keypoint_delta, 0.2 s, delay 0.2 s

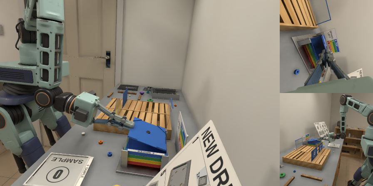R -21 269 500, 96 26 -11, 26 -96 -6, 1. Base. Camera 1178, 2 29 96, 100 -7 0

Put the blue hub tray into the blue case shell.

R499516498503493500500501500 B500500500
